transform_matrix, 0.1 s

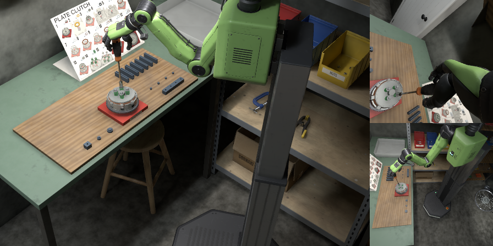R 530 -229 1165, 8 -33 -94, 98 22 0, 53, tips 15 13 125, 24 81 126, 7 81 125, -10 41 66. Base. Camera -8 1325 2317, 12 -72 -69, -98 -20 4
matrix: -0.209 0.975 0.075 0.530 0.917 0.222 -0.331 -0.229 -0.339 0.000 -0.941 1.165; gripper: 0.053; thumb: 0.015 0.013 0.125; index: 0.024 0.081 0.126; middle: 0.007 0.081 0.125; ring: -0.010 0.041 0.066
base: 0.000 0.000 0.000

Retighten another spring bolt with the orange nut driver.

matrix: -0.089 0.996 0.024 0.531 0.963 0.092 -0.255 -0.231 -0.256 0.000 -0.967 1.165; middle: 0.006 0.080 0.125
